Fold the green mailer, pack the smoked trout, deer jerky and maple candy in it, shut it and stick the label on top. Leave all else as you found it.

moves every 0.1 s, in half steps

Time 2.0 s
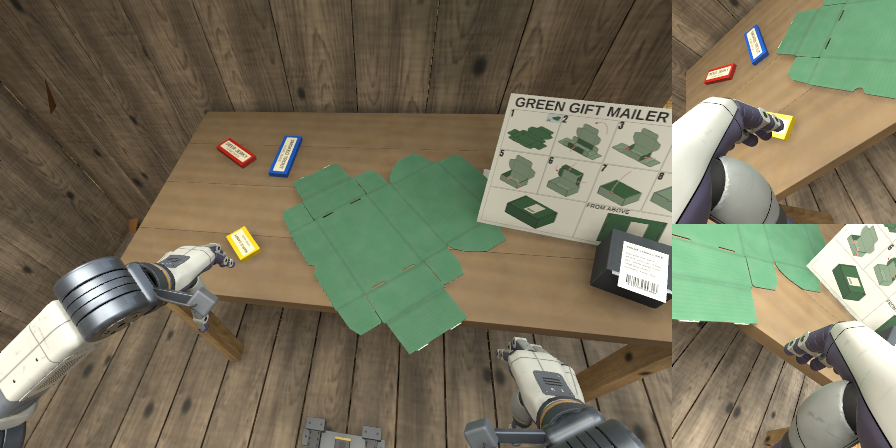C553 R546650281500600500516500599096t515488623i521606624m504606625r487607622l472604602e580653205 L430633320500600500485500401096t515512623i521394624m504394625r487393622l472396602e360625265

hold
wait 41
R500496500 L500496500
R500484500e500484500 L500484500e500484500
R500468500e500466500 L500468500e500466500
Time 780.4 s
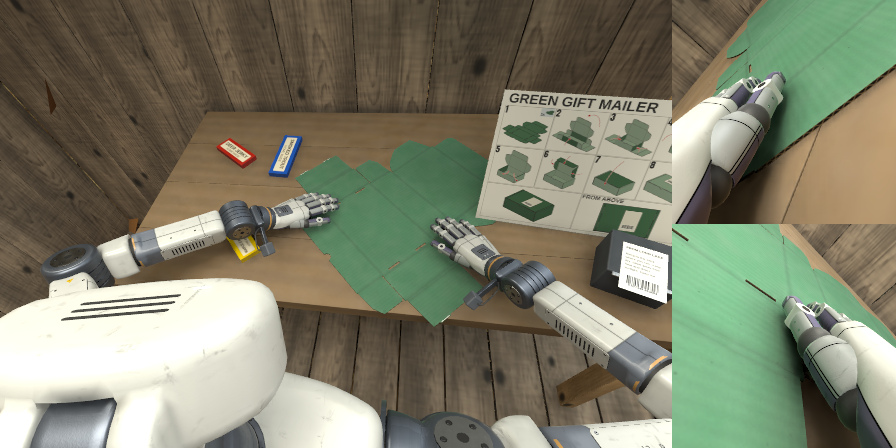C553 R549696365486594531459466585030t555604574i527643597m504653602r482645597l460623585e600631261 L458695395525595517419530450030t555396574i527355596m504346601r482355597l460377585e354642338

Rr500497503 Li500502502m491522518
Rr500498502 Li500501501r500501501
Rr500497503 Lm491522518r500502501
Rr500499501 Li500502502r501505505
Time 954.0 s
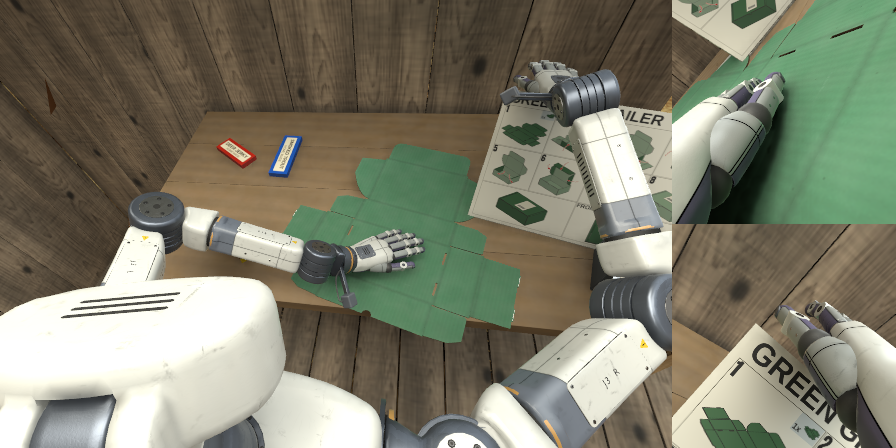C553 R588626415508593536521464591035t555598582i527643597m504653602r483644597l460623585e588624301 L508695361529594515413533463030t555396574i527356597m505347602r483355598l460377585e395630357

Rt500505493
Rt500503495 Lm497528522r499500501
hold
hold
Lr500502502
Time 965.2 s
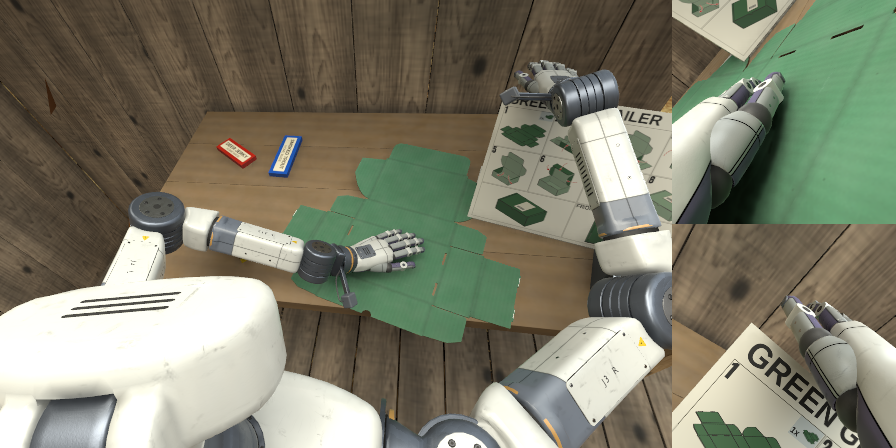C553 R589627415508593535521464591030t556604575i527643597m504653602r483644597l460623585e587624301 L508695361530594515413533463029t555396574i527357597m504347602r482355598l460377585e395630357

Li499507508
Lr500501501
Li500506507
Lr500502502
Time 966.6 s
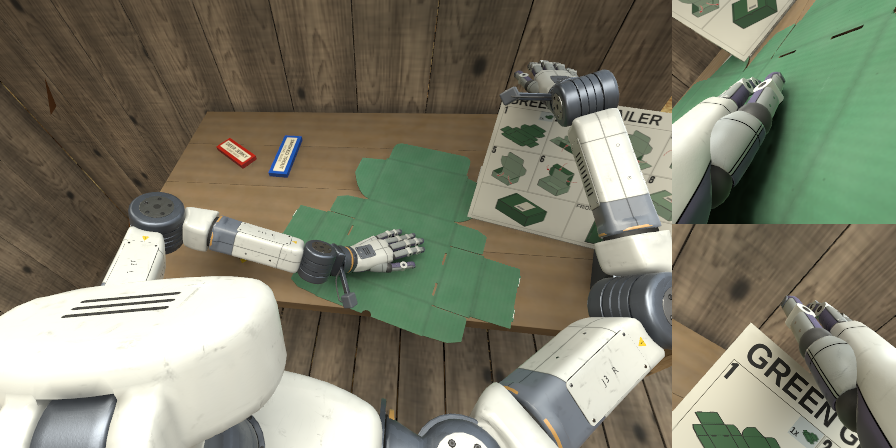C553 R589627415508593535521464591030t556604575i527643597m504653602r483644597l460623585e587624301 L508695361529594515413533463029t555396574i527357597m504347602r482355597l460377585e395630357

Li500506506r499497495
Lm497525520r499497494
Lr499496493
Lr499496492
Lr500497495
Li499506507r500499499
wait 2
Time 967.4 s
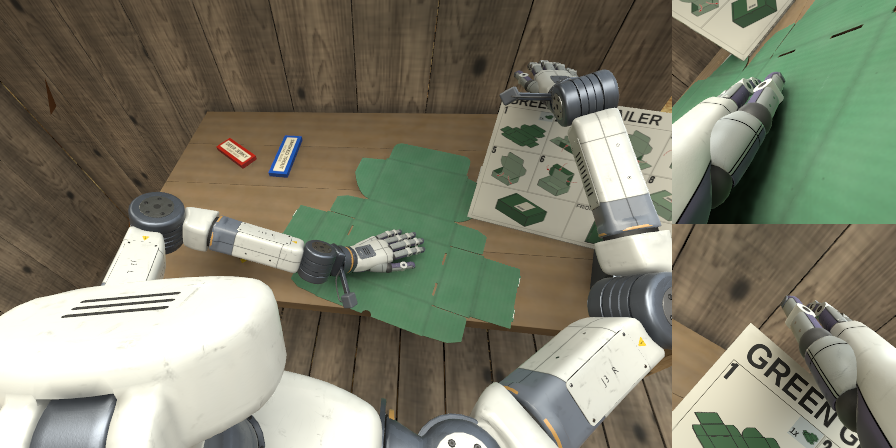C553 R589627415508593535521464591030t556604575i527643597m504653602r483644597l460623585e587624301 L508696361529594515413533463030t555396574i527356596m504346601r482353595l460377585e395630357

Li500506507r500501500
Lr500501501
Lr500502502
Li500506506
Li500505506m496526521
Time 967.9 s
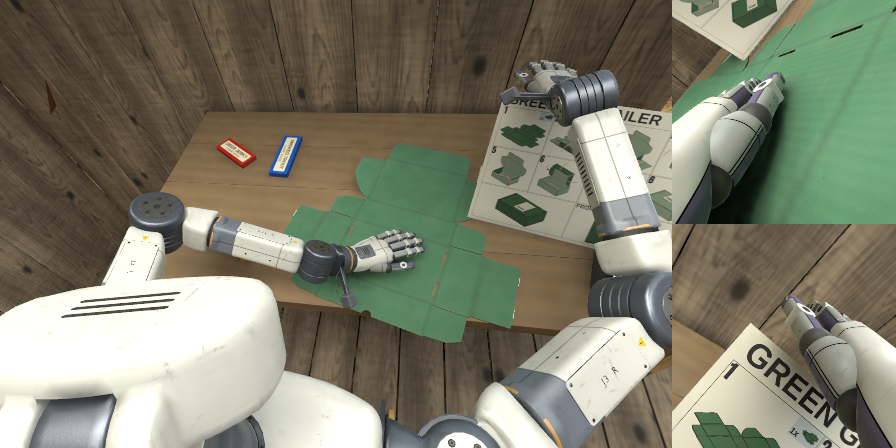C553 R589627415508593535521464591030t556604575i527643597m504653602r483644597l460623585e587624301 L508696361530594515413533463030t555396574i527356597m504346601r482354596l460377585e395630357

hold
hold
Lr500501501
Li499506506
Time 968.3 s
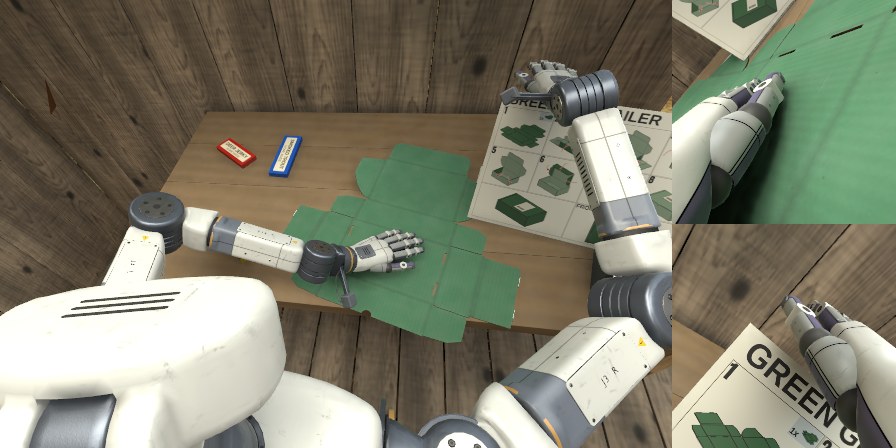C553 R589627415508593535521464591030t556604575i527643597m504653602r483644597l460623585e587624301 L508696361530594515413533463030t555396574i527356597m504346601r482355597l460377585e395630357

Lr501501501
Li500505505r501501502
hold
Li500506506
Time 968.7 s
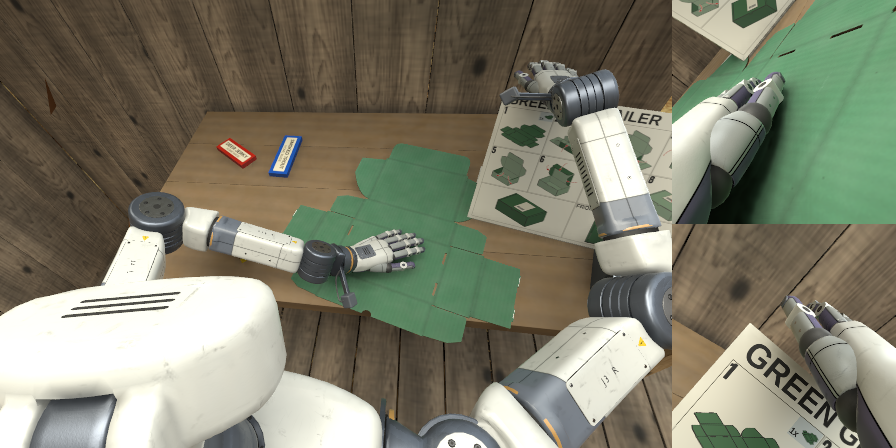C553 R589627415508593535521464591030t556604575i527643597m504653602r483644597l460623585e587624301 L508696361530594515413533463030t555396574i527356597m504346601r482354597l460377585e395630357

Lr500502502
Lr501503503
Lm497526521r500502502
Lr500501501
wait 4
Li500506506
hold
Lr501502502
hold
Li500507507
hold
Lr500502502
Li499507507
hold
hold
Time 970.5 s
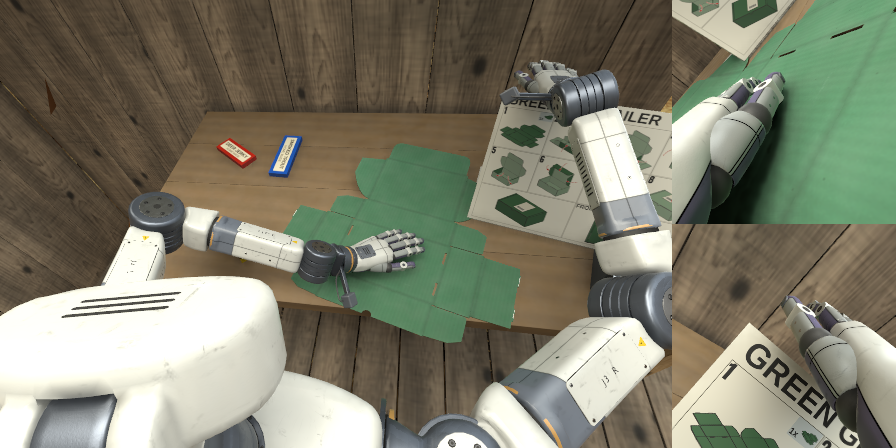C553 R589627415508593535521464591030t556604575i527643597m504653602r483644597l460623585e587624301 L508695361529594515413533463030t555396574i527357597m504346602r482355597l460377585e395630357

Li499507508
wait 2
Li500507507
hold
Lr500502503
hold
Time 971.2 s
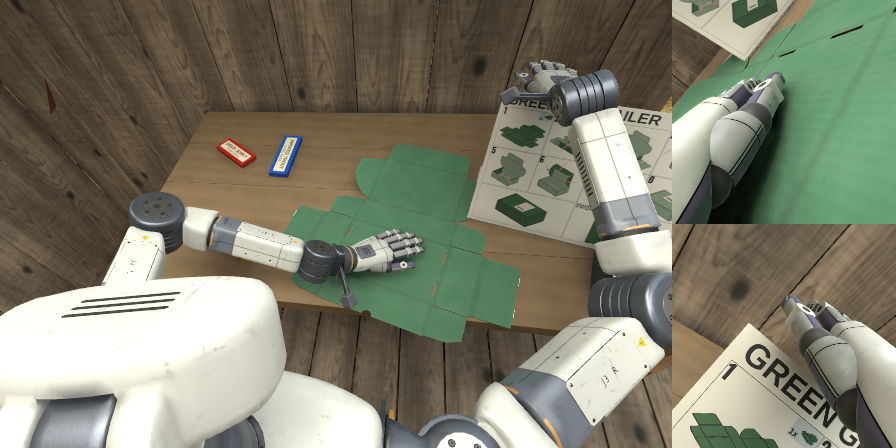C553 R589627415508593535521464591030t556604575i527643597m504653602r483644597l460623585e587624301 L508695361530594515413533463030t555396574i527357597m504346602r482355597l460377585e395630357

hold
Lr500502502
Lr500501501
hold
Lr500502502
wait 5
Li499506507
hold
Lm496526521
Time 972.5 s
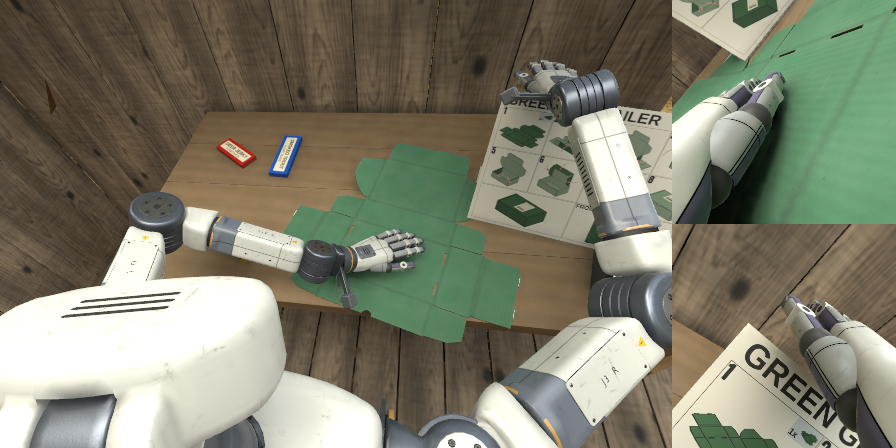C553 R589627415508593535521464591030t556604575i527643597m504653602r483644597l460623585e587624301 L508695361530594515413533463030t555396574i527356597m504346602r482355597l460377585e395630357

Li500505506
hold
Li500506506
Li500507507
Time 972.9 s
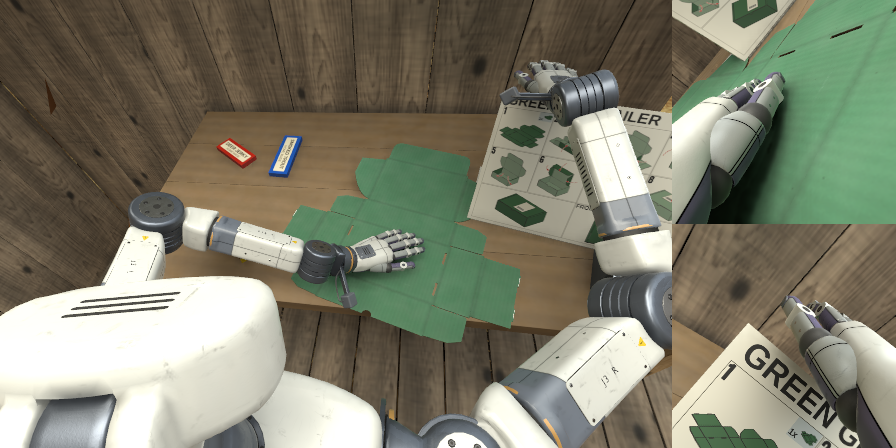C553 R589627415508593535521464591030t556604575i527643597m504653602r483644597l460623585e587624301 L508695361530594515413533463030t555396574i527356597m504346602r482355597l460377585e395630357

Li500506506
Li500506505
Li500506506
hold
Li500507507
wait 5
Li500507508
hold
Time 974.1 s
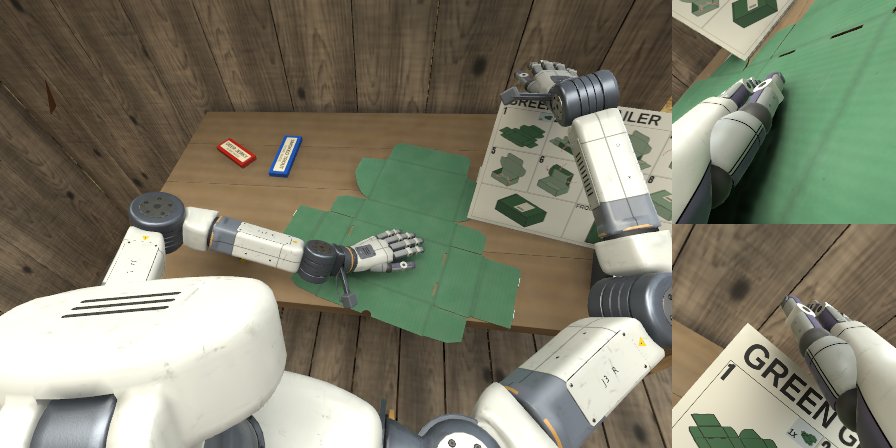C553 R589627415508593535521464591030t556604575i527643597m504653602r483644597l460623585e587624301 L508695361529594515413533463030t555396574i527357597m504346602r482355597l460377585e395630357

Li500507507
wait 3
Lm497526520
hold
Li500507508
hold
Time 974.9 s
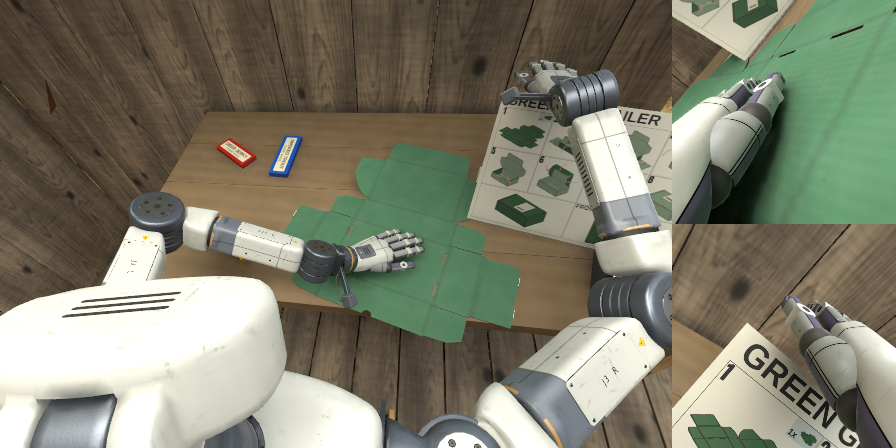C553 R589627415508593535521464591030t556604575i527643597m504653602r483644597l460623585e587624301 L508695361529594515413533463030t555396574i527357597m504347602r482355597l460377585e395630357

Lm497526521
hold
Li500506506
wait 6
Li499507507r500501502
hold
hold
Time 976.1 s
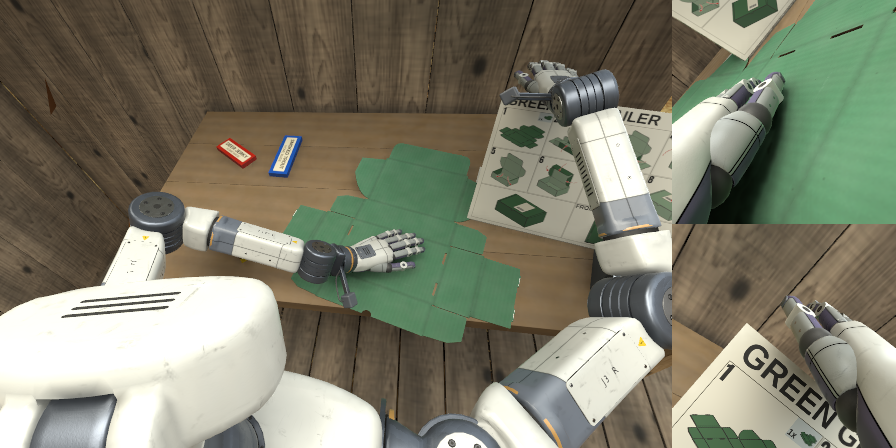C553 R589627415508593535521464591030t556604575i527643597m504653602r483644597l460623585e587624301 L508695361529594515413533463030t555396574i527357597m504346602r482355597l460377585e395630357

Lr500501501
Lr500502502
Lm497526521
Li500506507m497525521r500501501
hold
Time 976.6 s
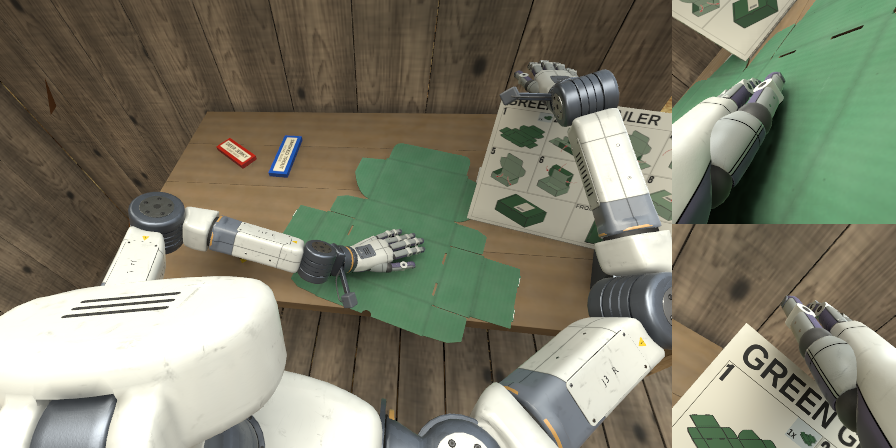C553 R589627415508593535521464591030t556604575i527643597m504653602r483644597l460623585e587624301 L508695361529594515413533463029t555396574i527357597m504347602r482356599l460377585e395630357

Lr501500500
Li500505506r500500499
Li500506506
Li499508507m497524520r500500499
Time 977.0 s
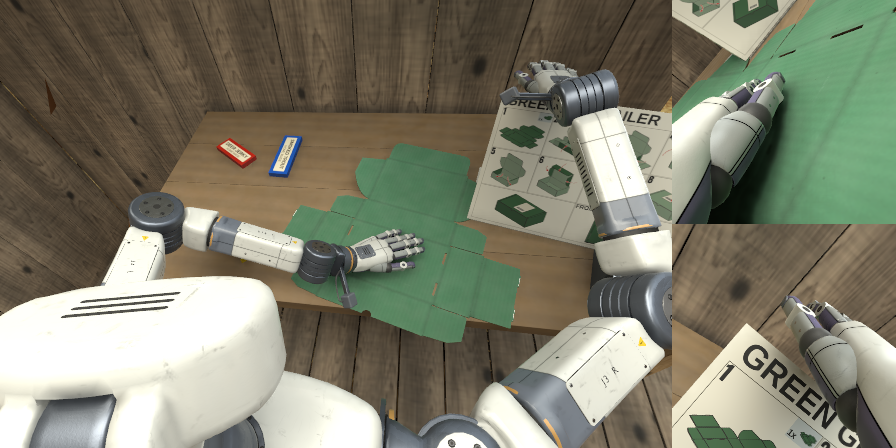C553 R589627415508593535521464591030t556604575i527643597m504653602r483644597l460623585e587624301 L508695361530594515413533463030t555396574i527357597m504346602r483355598l460377585e395630357

Li499509508r500500499
Li500506506r500500498
Lr500500498
Lm496524520r500499497
Lr500498496
Lm496524520r499498495
Lr499497494
Lm496524519r499497493
Lr499496492
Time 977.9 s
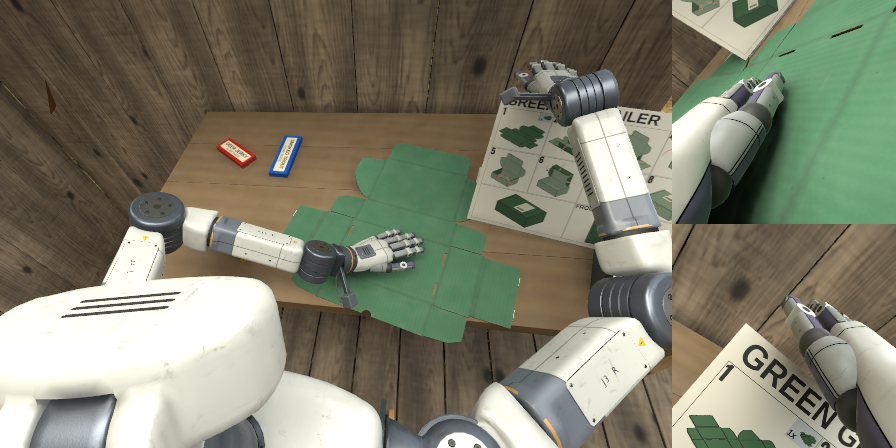C553 R589627415508593535521464591030t556604575i527643597m504653602r483644597l460623585e587624301 L508696361529594515413533463030t555396574i527356596m504346601r482353595l460377585e395630357

Li499506506m496525520r500500499
Lr501502503
Lr501504507
Li500507507
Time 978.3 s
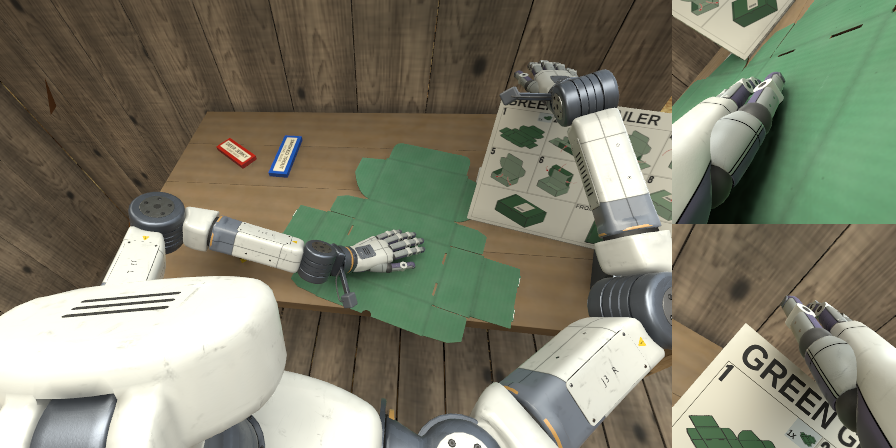C553 R589627415508593535521464591030t556604575i527643597m504653602r483644597l460623585e587624301 L508696361529594514413533463030t555396574i526356596m504346601r482353594l460377585e395630357

Lm497526521
Li500507508r500501501
Li500508508
Li500507508
Lr500501501
Lm497526521
hold
Lr500501502
Lm497527522r500502502
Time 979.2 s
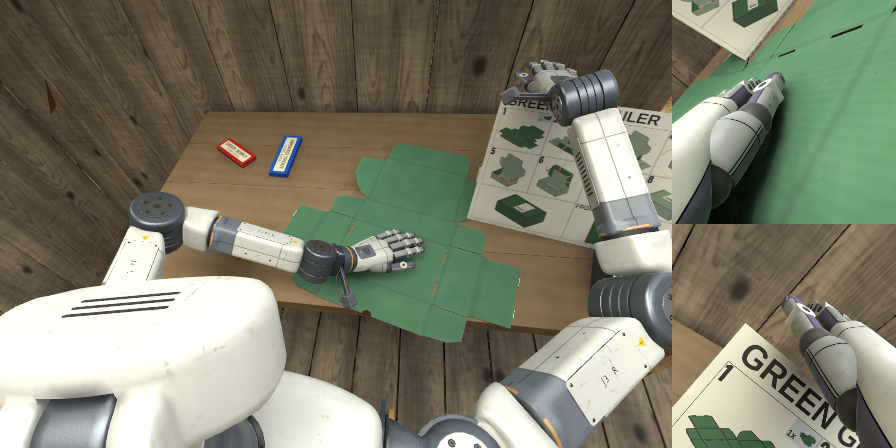C553 R589627415508593535521464591030t556604575i527643597m504653602r483644597l460623585e587624301 L508696361529594515413533463030t555396574i527356597m504346601r482354597l460377585e395630357

Lr500501501
Lr500502501
hold
hold
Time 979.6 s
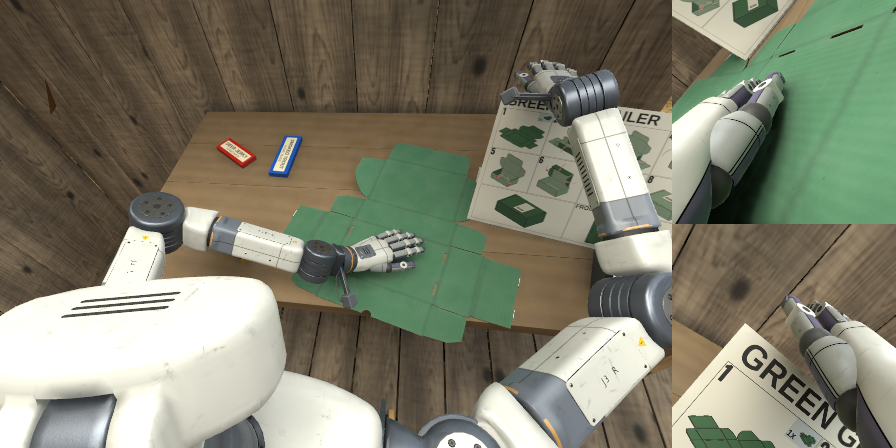C553 R589627415508593535521464591030t556604575i527643597m504653602r483644597l460623585e587624301 L508695361530594515413533463030t555396574i527356597m504346602r482355597l460377585e395630357

hold
Lr499501501
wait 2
Lr500500501
Li500507507
Lr500502503
Lm497528522
hold
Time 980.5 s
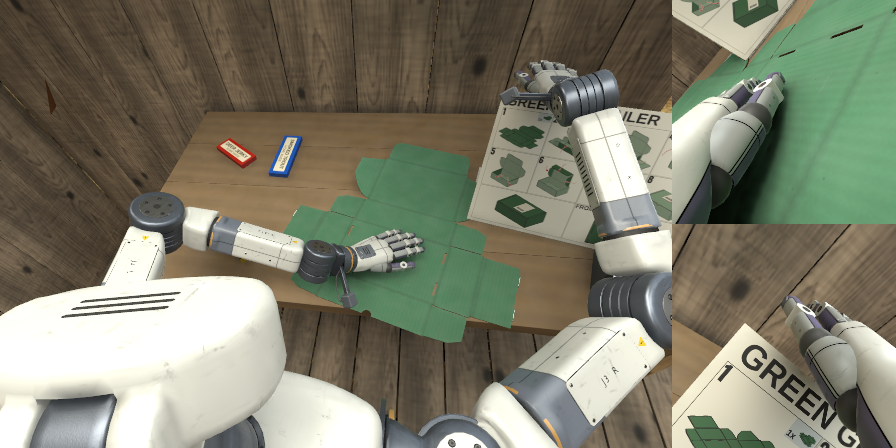C553 R589627415508593535521464591030t556604575i527643597m504653602r483644597l460623585e587624301 L508695361530594515413533463030t555396574i527357597m504346602r482355598l460377585e395630357

Li500507507
hold
hold
hold
hold
Lr501502502
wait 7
Lr500501502
hold
Lr500501501
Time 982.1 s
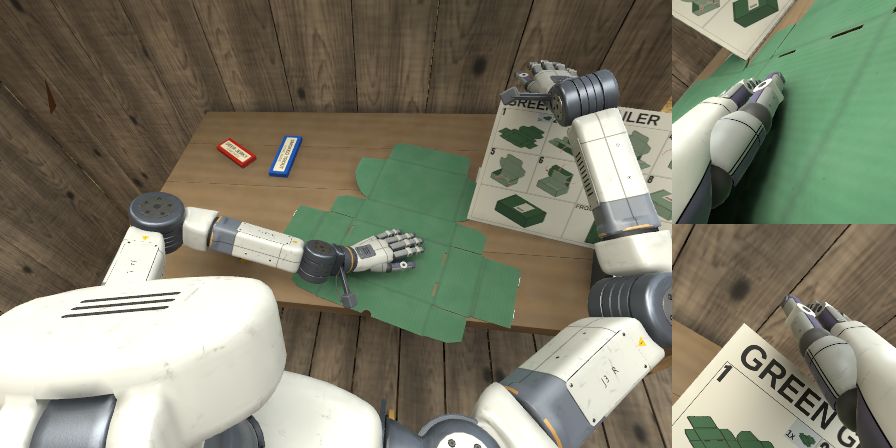C553 R589627415508593535521464591030t556604575i527643597m504653602r483644597l460623585e587624301 L508695361530594515413533463030t555396574i527357597m504346602r482355598l460377585e395630357

hold
Lr500502502
Lr500501500
Li500506506
hold
Lr500500499
Li499506506r500500499
Lr500500499
Lr500500498
Lr500499497
Lr499498496
Lr499498495
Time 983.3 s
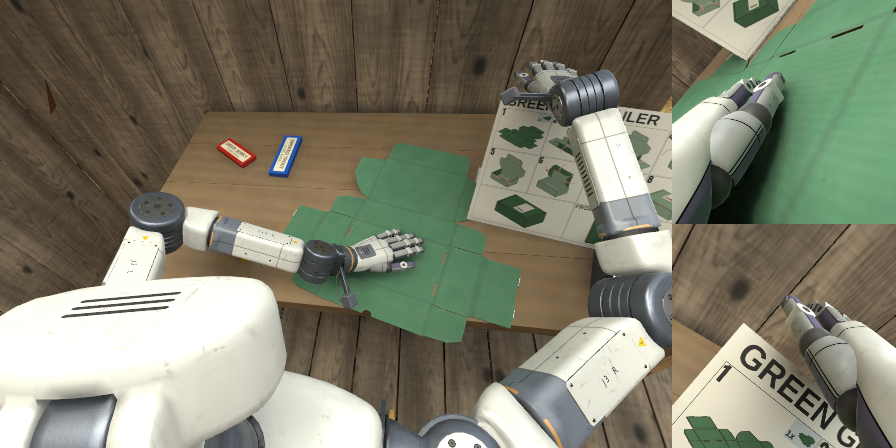C553 R589627415508593535521464591030t556604575i527643597m504653602r483644597l460623585e587624301 L508695361529594515413533463029t555396574i527357597m504347602r482355598l460377585e395630357

Lr499497494
Li500506507m497527521r500498495
Lr501501501
Li500506506r501502504
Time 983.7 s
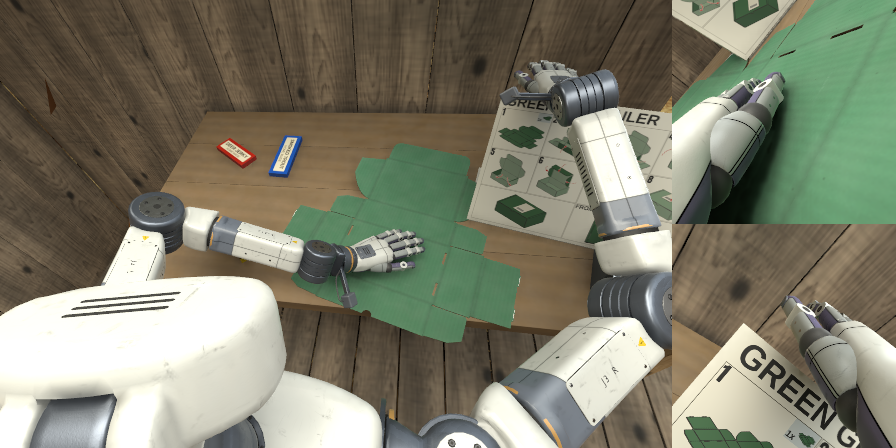C553 R589627415508593535521464591030t556604575i527643597m504653602r483644597l460623585e587624301 L508695361530594515413533463030t555396574i527357597m504347602r482354594l460377585e395630357

hold
Lr500501502
hold
Li500506507
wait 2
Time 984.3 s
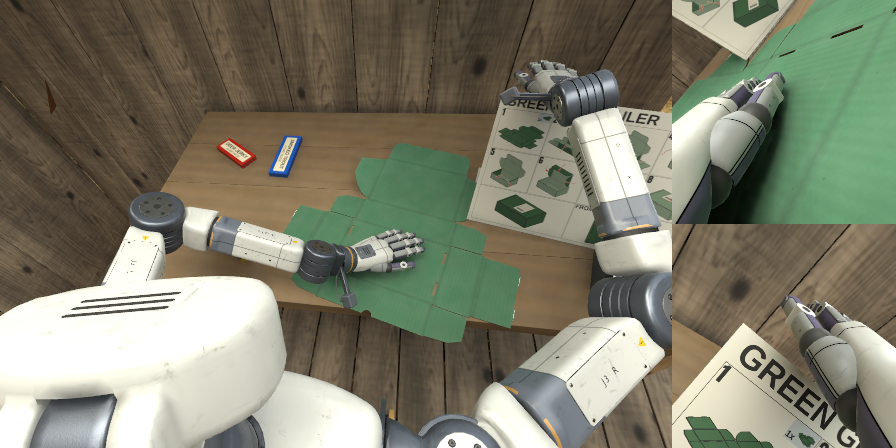C553 R589627415508593535521464591030t556604575i527643597m504653602r483644597l460623585e587624301 L508695361530594515413533463030t555396574i527356597m504346602r482355597l460377585e395630357

hold
Li500506506
Li500505506
Li500506506
Li500505506
Li500507507
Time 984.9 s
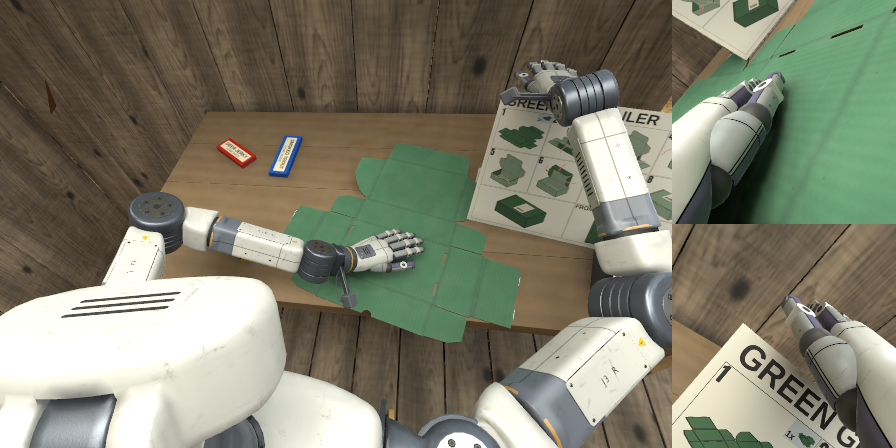C553 R589627415508593535521464591030t556604575i527643597m504653602r483644597l460623585e587624301 L508695361530594515413533463030t555396574i527356597m504346602r482355597l460377585e395630357

Li500506506
Li499507507m497528522r500501501
Li500505506
Li500506506
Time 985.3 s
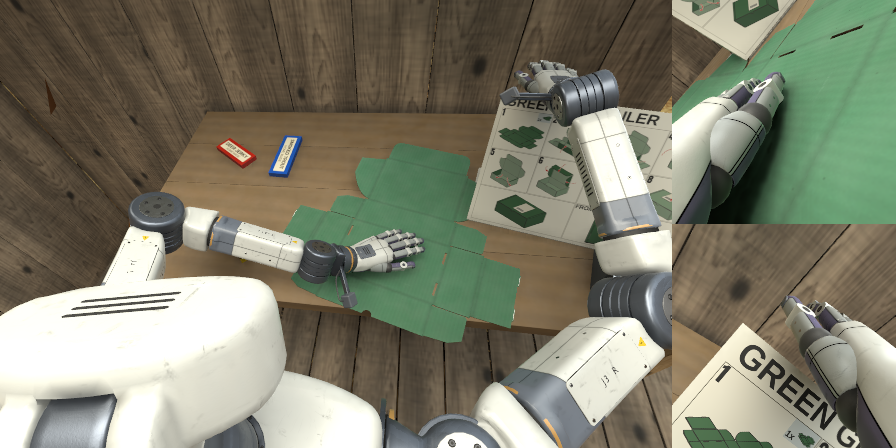C553 R589627415508593535521464591030t556604575i527643597m504653602r483644597l460623585e587624301 L508695361530594515413533463030t555396574i527356597m504346602r482355597l460377585e395630357

Li500505505
hold
Li500506506r500501501
hold
Lr500501502
hold
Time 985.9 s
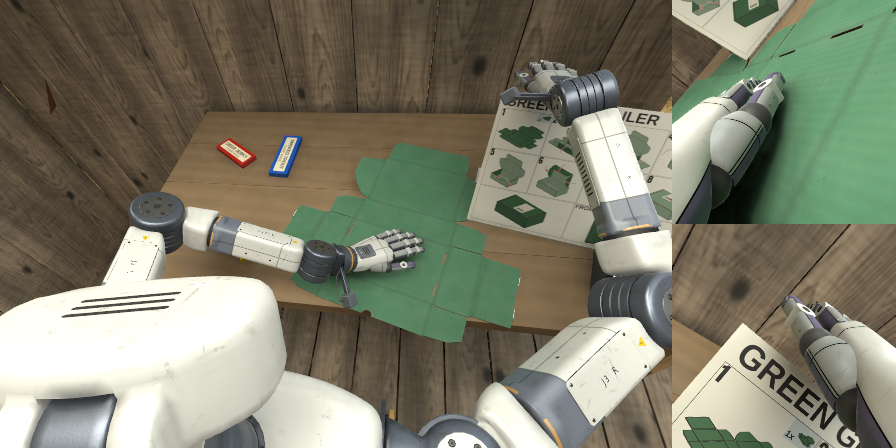C553 R589627415508593535521464591030t556604575i527643597m504653602r483644597l460623585e587624301 L508695361529594515413533463030t555396574i527357597m504346602r482355597l460377585e395630357

hold
Lr499500500
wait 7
Lr501500500
hold
hold
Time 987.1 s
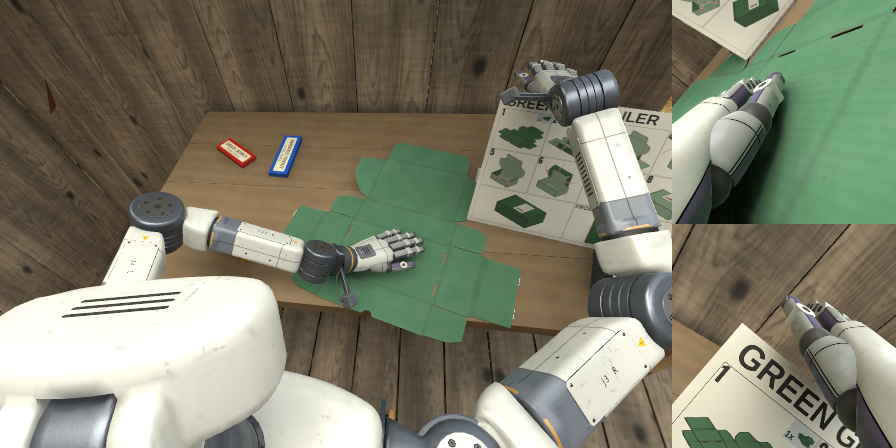C553 R589627415508593535521464591030t556604575i527643597m504653602r483644597l460623585e587624301 L508695361529594515413533463030t555396574i527357597m504346602r482354597l460377585e395630357

Lr500501501
hold
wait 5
Lr500501501
hold
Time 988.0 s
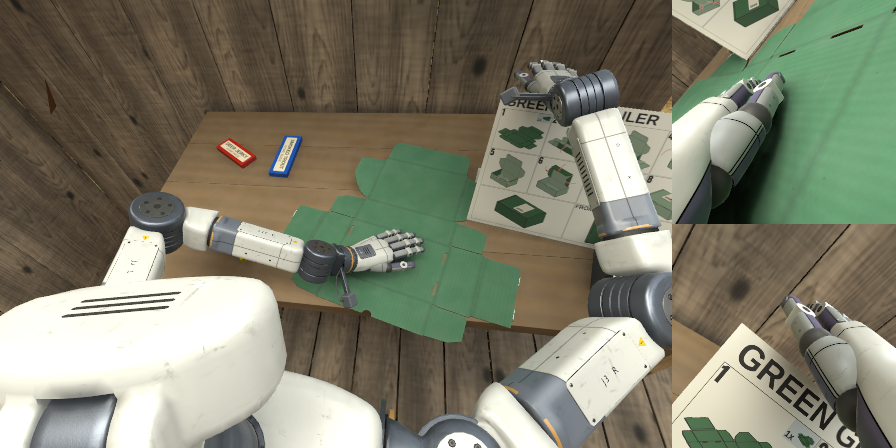C553 R589627415508593535521464591030t556604575i527643597m504653602r483644597l460623585e587624301 L508695361529594515413533463030t555396574i527357597m504346602r482355597l460377585e395630357

hold
Lr500501501
hold
Li499506507
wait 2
Li500505506r500502501
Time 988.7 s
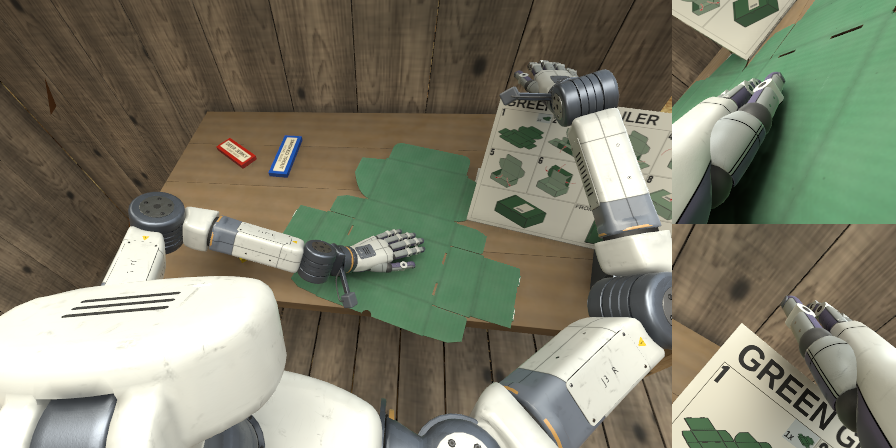C553 R589627415508593535521464591030t556604575i527643597m504653602r483644597l460623585e587624301 L508695361529594515413533463030t555396574i526356597m504346602r482355597l460377585e395630357

hold
Li500507507m497528522r500502502
Li500509509r500500501
Li500508508
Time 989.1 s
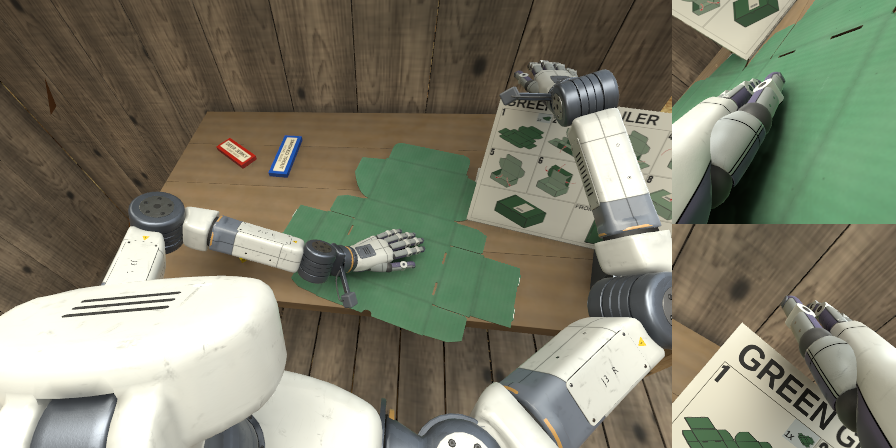C553 R589627415508593535521464591030t556604575i527643597m504653602r483644597l460623585e587624301 L508695361529594515413533463030t555396574i526357597m504347602r482355597l460377585e395630357

Li500505506r500501502
Li500504505
Li500506506
Li500509509
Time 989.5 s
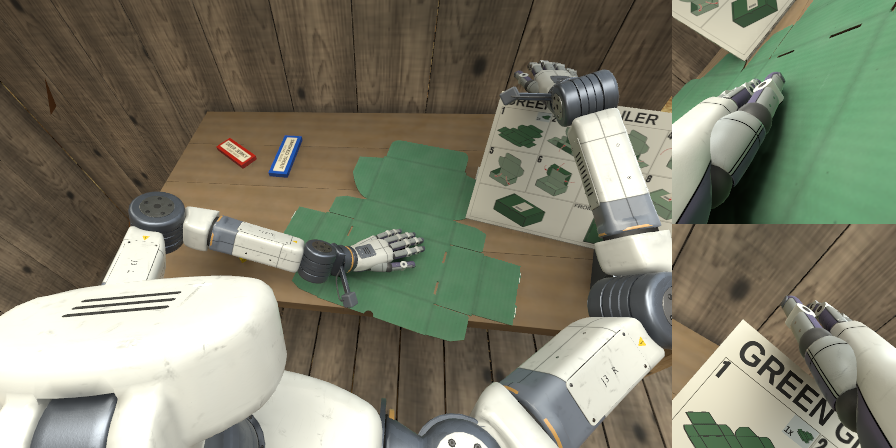C553 R589627415508593535521464591030t556604575i527643597m504653602r483644597l460623585e587624301 L508695361529594515413533462030t555396574i526356597m504346602r482355597l460377585e395630357

Li500508507
Li501505505r500501501
hold
Li501505505m498528522
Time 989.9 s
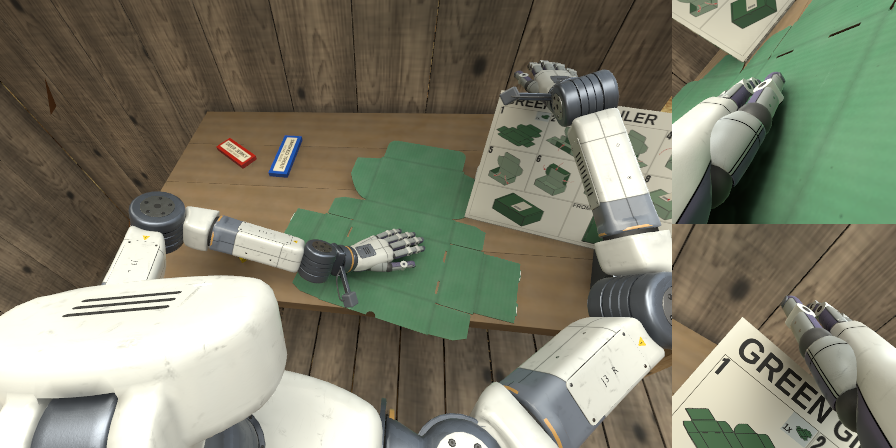C553 R589627416508593535521464591030t556604575i527643597m504653602r483644597l460623585e587624301 L508695361529595515413533462030t555396574i526356596m503346601r482355597l460377585e395630357

Lr500502502
Lm499529522
Lr501502502
Li501506506
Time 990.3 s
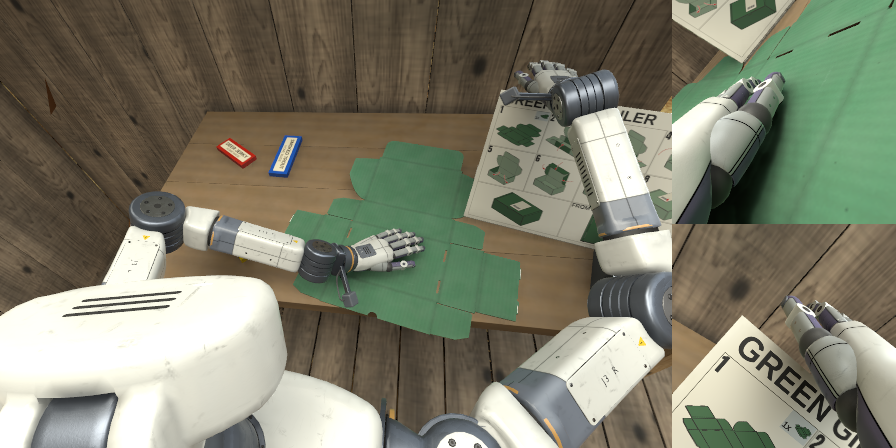C553 R589627416508593535521464591030t556604575i527643597m504653602r483644597l460623585e587624301 L508695361529595515413533462030t555396574i527356596m503346601r482355597l460377585e396630357

hold
Li501506507m500529522
Li501506506
Li500506507
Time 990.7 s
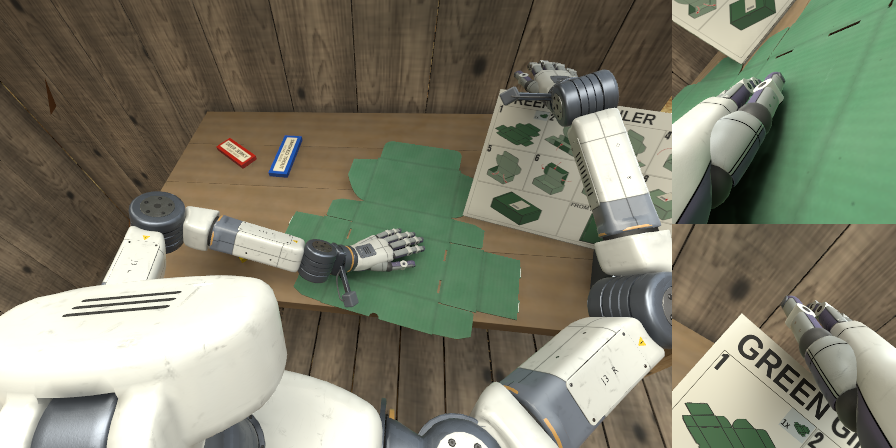C553 R589627416508593535521464591030t556604575i527643597m504653602r483644597l460623585e587624301 L508695361529595515414533462030t555396574i527357597m504347602r483355597l460377585e396630357

hold
hold
Lm500528522
hold
